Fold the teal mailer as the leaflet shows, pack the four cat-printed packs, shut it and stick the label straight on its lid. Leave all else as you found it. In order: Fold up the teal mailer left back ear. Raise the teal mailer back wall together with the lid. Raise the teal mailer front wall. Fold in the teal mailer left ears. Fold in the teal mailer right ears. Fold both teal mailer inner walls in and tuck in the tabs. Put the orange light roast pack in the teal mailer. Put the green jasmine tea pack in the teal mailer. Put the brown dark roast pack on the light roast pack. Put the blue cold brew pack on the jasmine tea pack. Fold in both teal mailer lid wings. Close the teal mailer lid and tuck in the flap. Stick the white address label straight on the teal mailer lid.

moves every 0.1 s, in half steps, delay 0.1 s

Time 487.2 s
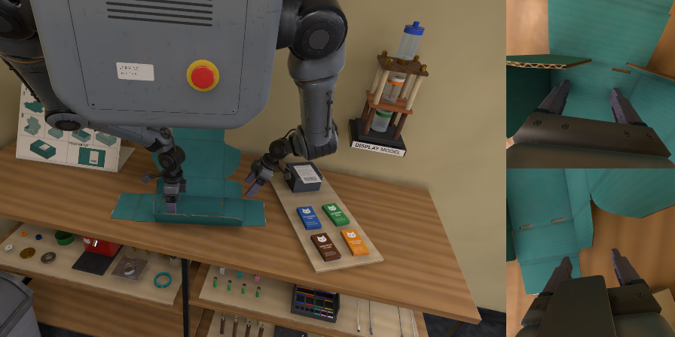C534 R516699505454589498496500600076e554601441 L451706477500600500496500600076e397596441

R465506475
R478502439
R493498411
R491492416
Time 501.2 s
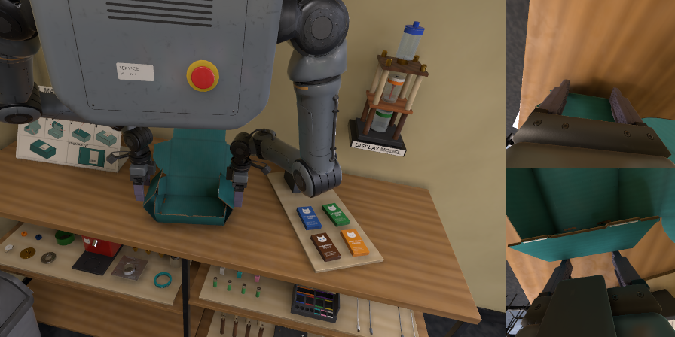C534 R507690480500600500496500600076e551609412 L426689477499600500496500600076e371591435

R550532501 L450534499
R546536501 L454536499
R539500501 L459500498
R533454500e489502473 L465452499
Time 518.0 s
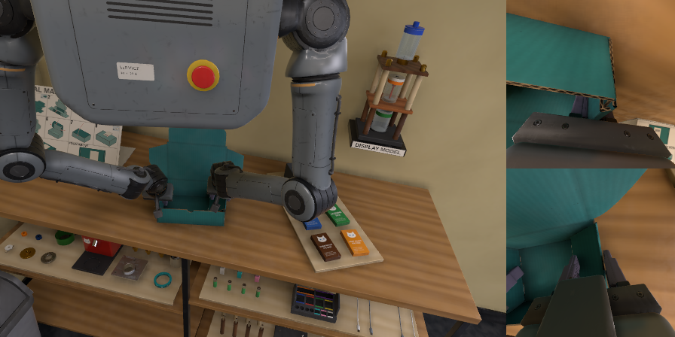C534 R492693483497586552600502503047e543608391 L440703481498586550400500496014e385607403

R513534500498500499486
R515526500500500500462
R518512500500502496500
R518500500499502493468
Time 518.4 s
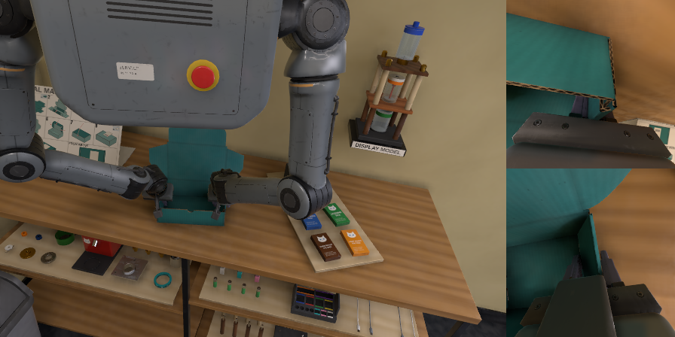C534 R494700483498586552600501503032e542609393 L440703481498586550400500496014e385607403

R507496499501500494500
R504498500502500492500
R504500500
R504502500500500496500
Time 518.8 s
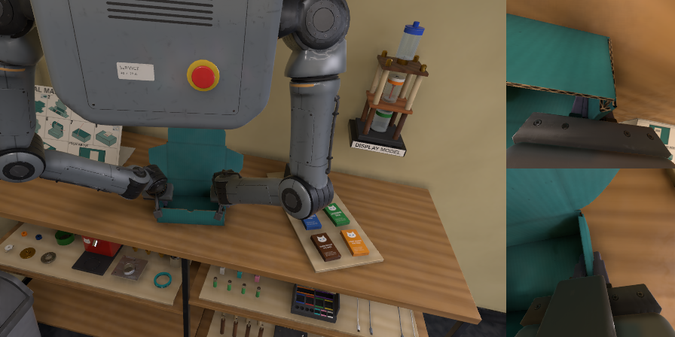C534 R497700483501586552600497503013e542609393 L440703481498586550400500496014e385607402

hold
hold
R503500499
hold
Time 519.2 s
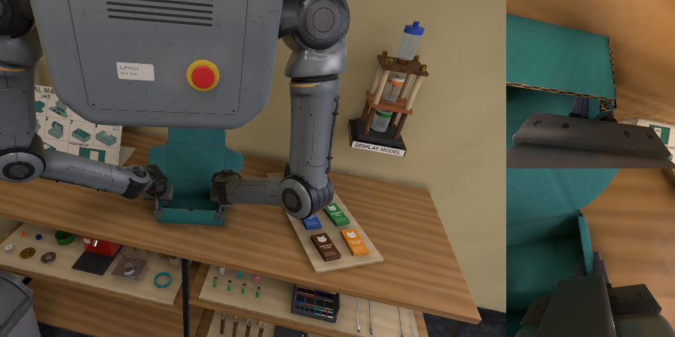C534 R497700483501586552600497503012e542609393 L440703481498586550400500496014e385607403

hold
hold
R503508499500500496508
R503516499
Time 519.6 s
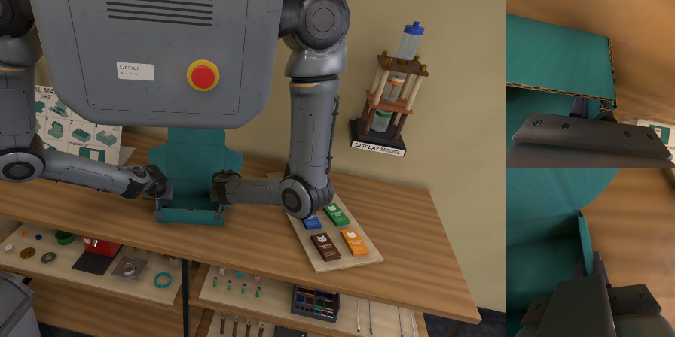C534 R497700483501586552600497503012e542609393 L440703481498586550400500496014e385607402

R503520499
R503526499
R503528499501500494508
R504530497500500491500
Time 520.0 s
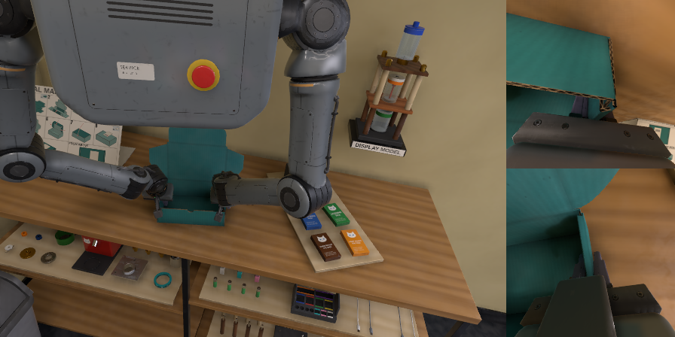C534 R497702483502586552600496503015e541609394 L440703481498586550400500496014e385607403

R505526498501500489508
R507522499502498486510 L498506499504500502507
R507520499503500488505 L496512500502502505500
L491518500502504510500
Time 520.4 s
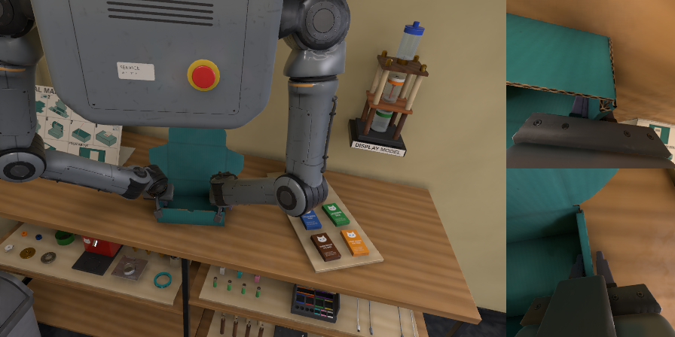C534 R498703482507586550599490503026e539609395 L440703481498586551400500496014e385607403

L488520501502502514500
R502516501506500496508 L487516500502500514513
R502518501507500499500 L490514502505500509500
R499514502507500503500 L493512501
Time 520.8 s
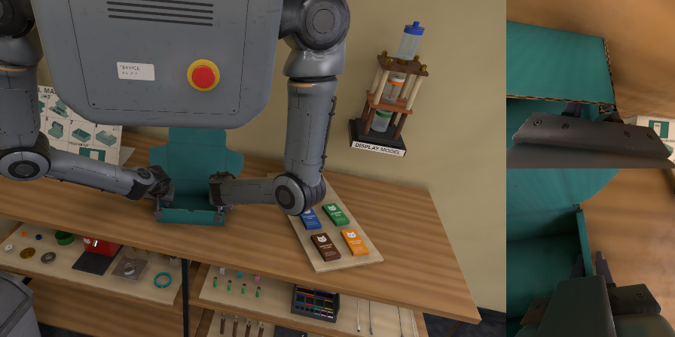C534 R498704482508587549599489503021e539610396 L439703481492587549400492498034e387607405

R495500502506502511500 L499498502505500494500
R493484501506502516500 L504484502505500485500
R493484501506500511500 L504482502506500487500
hold
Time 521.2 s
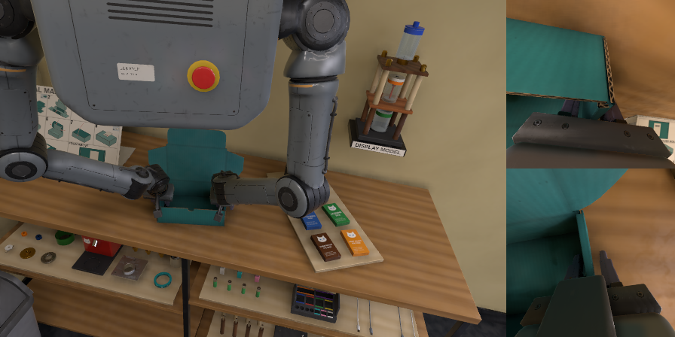C534 R497702482502587550600496502034e541609393 L440702481495587550400496497034e385607403

hold
hold
R500500500502500501500
hold
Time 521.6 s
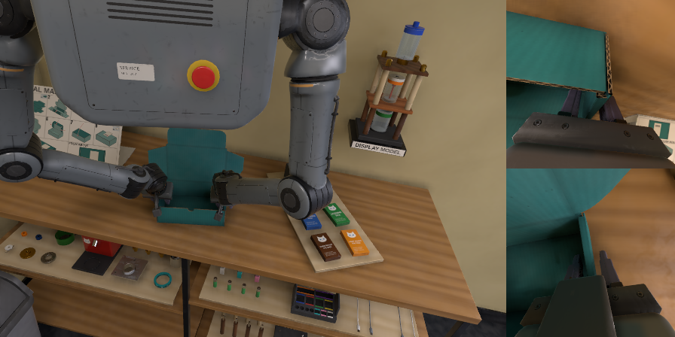C534 R497701482500586551600498503034e542609393 L440701481497586552400498497034e384607402

L502502501
hold
L501502498
hold
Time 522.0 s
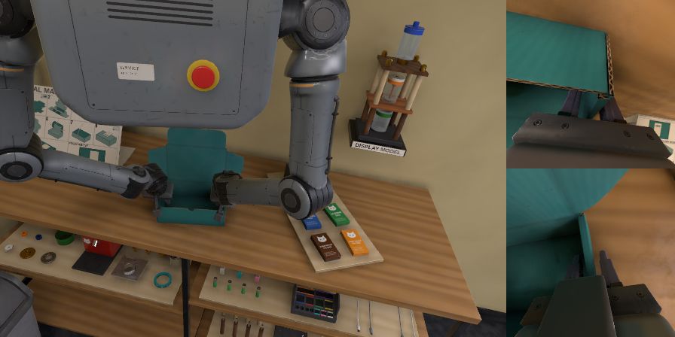C534 R497701482500586552600498503034e542609392 L440701481497586552400498497034e384607402

hold
hold
R500484500e511498501 L500486500
R500466500 L500468500
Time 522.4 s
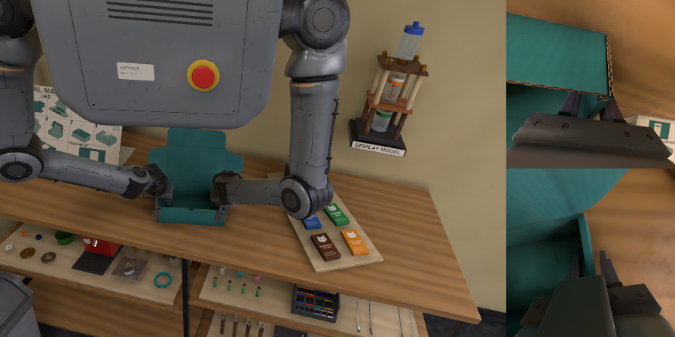C534 R497701482500586552600498503034e542609392 L440701481497586552400498497034e384607402

R500444500 L500446500e471490500
R505426498498500499540 L499432502496500503500e465488504
R526414492495498496540 L496426500488502512500
R553416485492494494540 L494428495476506522516
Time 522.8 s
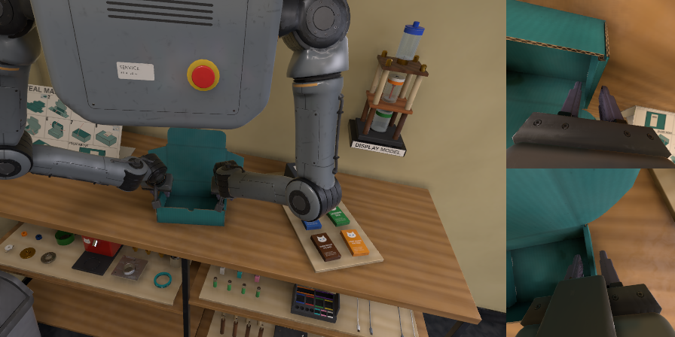C534 R497689482500586551600499503034e546607390 L440690481497586551400497498034e379605402

R584448475486492491537 L485436489466514526500
R607482468484492492500 L474448481460524523500
R614500465482494492500 L463464472459532516500
R615504461482494492500 L454476465461534508500
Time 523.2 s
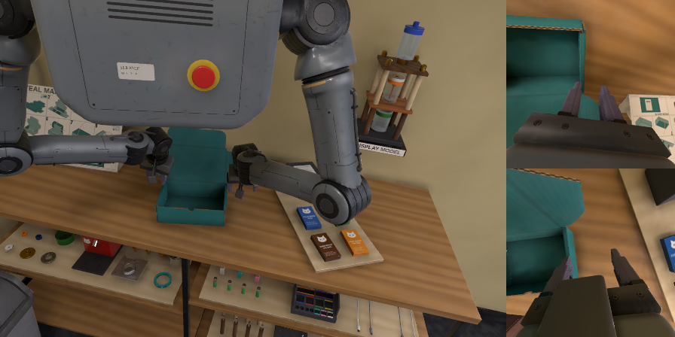C534 R514677478502590543599494508074e560601383 L436675479486594531402482511034e379605402

R614504463483494494500 L447482462469534501500
R612506464482494496500 L443484460479536493500
R612506464482494496500 L441486461486536487500
R612504464484496497500 L444488465493532486500
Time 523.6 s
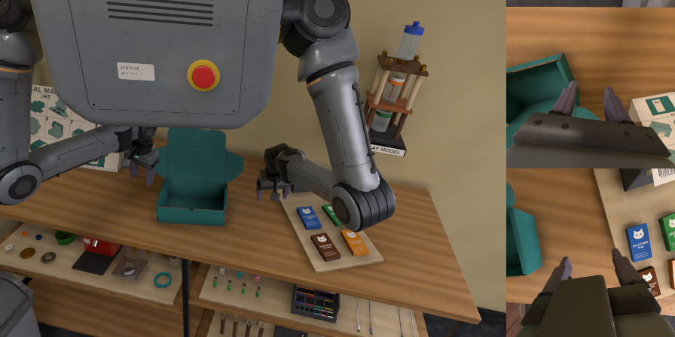C534 R539678470505595531599490514078e563595372 L426670470491599511410487541050e391608383

R614504465486496498500 L465492479498518490500
R614504463485496500500 L487498494
R613504466485498500500e515506520
R611506466484498501500e531502528
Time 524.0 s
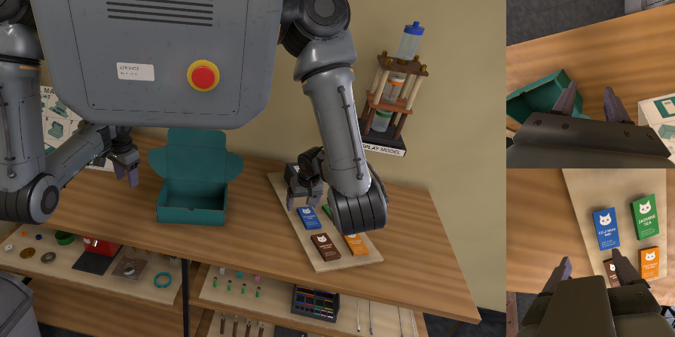C534 R564679462506598520598491518078e560595369 L418669464501600508417496555050e406608371

R614508465484498501500
R614514465486498502500
R608526467485500504500
R601534468487500505500
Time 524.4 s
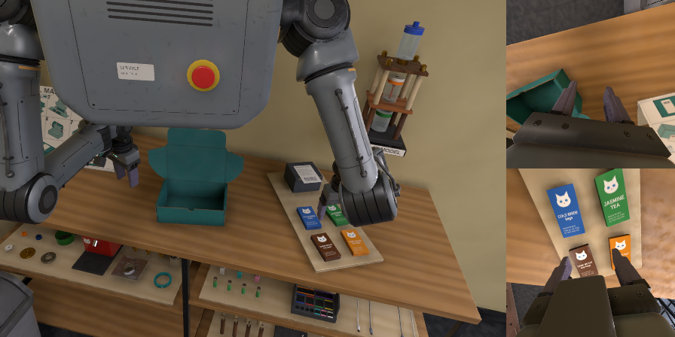C534 R590681454504600509598494520078e569594375 L418669465500600509417495555050e405608372

R583534474489500504500
R560530480493500506500
R528516491496500503500
R508504497
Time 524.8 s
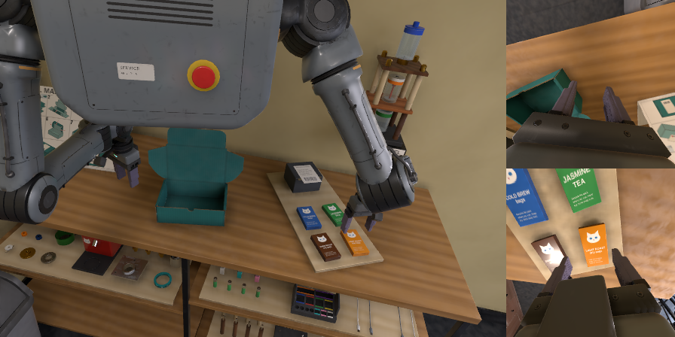C534 R608688448500600501598500520078e578592384 L418669465500600509416495555050e405608372

hold
hold
L500500500
hold
hold
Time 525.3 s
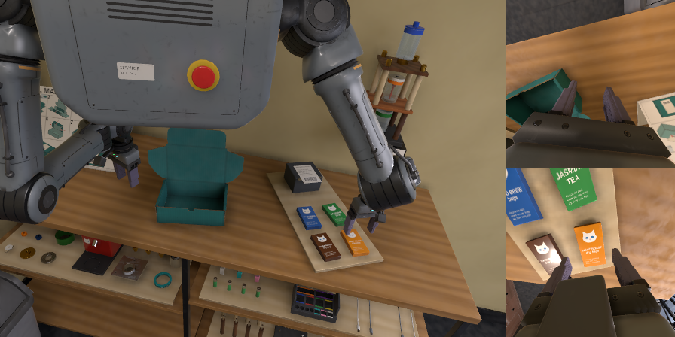C534 R609688448500600500598500520078e579592384 L418669465500600509416495555050e405608372

R499500502
hold
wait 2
R503524499
R505546498500500500497
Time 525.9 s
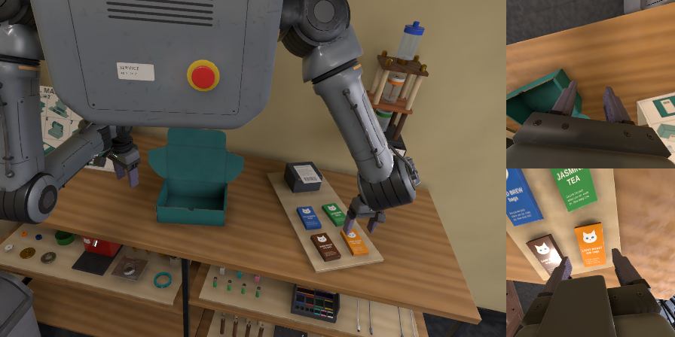C534 R609688448500600500598500520078e579592384 L418669465500600509416495555050e405608372

R503554499
R503550499
R500538500500500500497
R500524500
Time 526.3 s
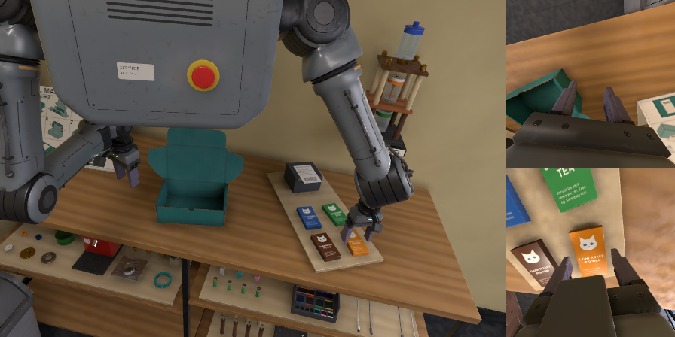C534 R610699448500600500598500520075e578594389 L418669465500600509416495555050e405608372

R500512500500500500497
R500504500
R500500500500500500497
hold
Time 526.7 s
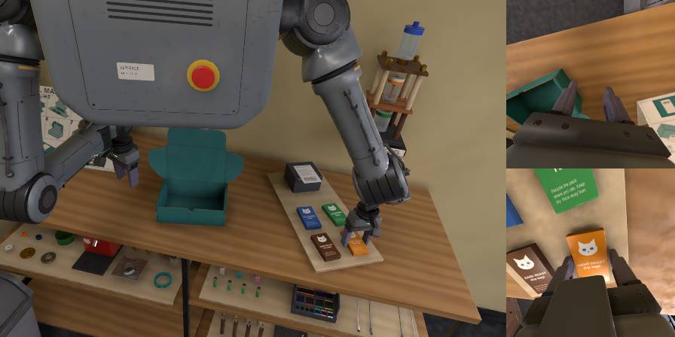C534 R610703448500600500598500520069e578594391 L418669465500600509416495555050e405608372

R500500500500500500497
hold
R500500500500500500497
hold
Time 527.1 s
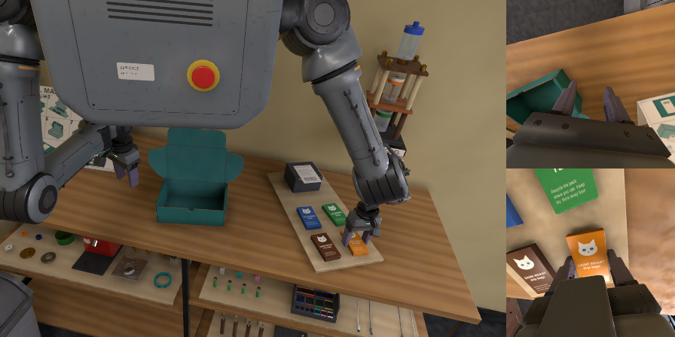C534 R610703448500600500598500520063e578594391 L418669465500600509416495555050e405608372

R500500500500500500497
hold
R500500500500500500497
hold
R500500500500500500497
R500496500500500500497
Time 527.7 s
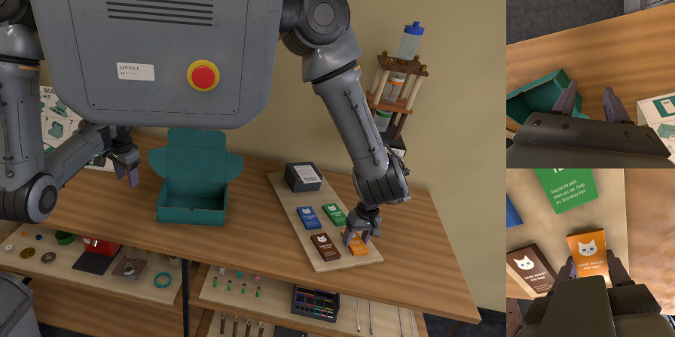C534 R610703448500600500598500520057e578594391 L418669465500600509416495555050e405608372

R500482500500500500497
R501464498500500500497
R500440500
R492420503500500500497
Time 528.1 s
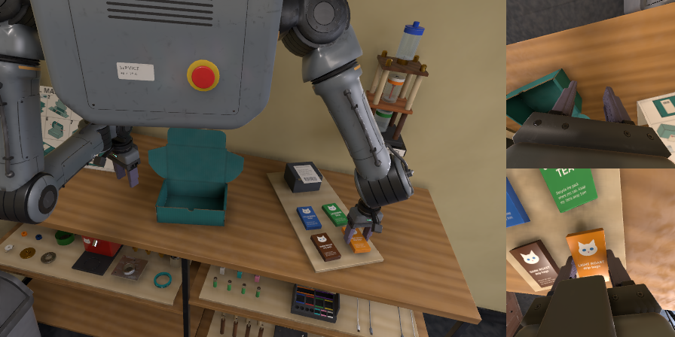C534 R610697448500600500598500520057e579593388 L418669465500600509416495555050e405608372

R465412508500502500500e486498469
R434416513e479506475
R402448521500504500500e495496482
R383480525e503494493
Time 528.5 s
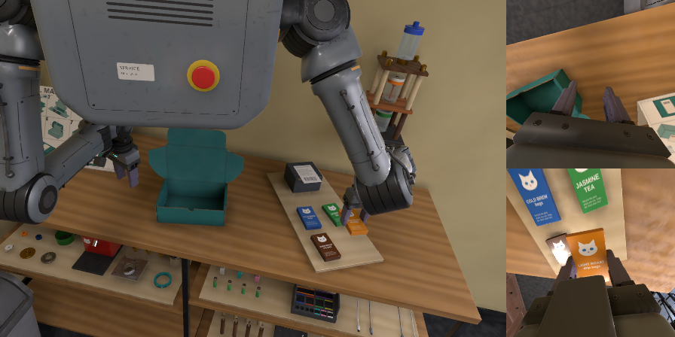C534 R600679450501600500598499519056e576593382 L418669465500600509416495555050e405608372

R374498525499504502500e483512503
R371504526
R373504527499504502500
R375502526500506500500
